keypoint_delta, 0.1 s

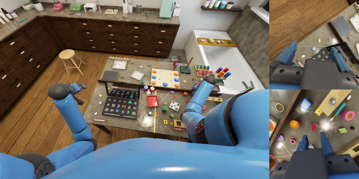R 514 761 410, 0 100 0, 66 0 -75, 37. L -383 558 342, -21 83 52, 81 -15 56, 94. Base. Camera 864, 0 84 54, 100 0 0

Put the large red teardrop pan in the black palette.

R500505501497501498503501503 L500500500 B500500500
